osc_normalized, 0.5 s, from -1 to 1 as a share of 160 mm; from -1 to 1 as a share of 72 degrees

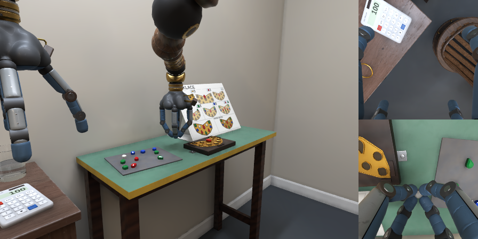R 733 -339 76, 0 0 -100, 69 72 0, 12, tips 0 -16 178, 16 0 178, 0 16 178, -16 0 179. L 469 220 223, 0 0 -100, 0 -100 0, 195, tips 0 110 179, 110 0 179, 0 -110 179, -110 0 179. Camera -4 240 323, 76 -62 -20, -63 -78 0

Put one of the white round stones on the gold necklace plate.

[-0.049, -0.602, 0.023, 0.000, -0.001, -0.025, 1.00, 0.000, 0.000, 0.000, 0.000, 0.000, 0.000, 0.000, 0.000, 0.000, 0.000, 0.000, 0.000, 0.000, -0.003, 0.001, 0.000, 0.000, 0.000, -1.00, 0.000, 0.000, 0.000, 0.000, 0.000, 0.000, 0.000, 0.000, 0.000, 0.000, 0.000, 0.000]
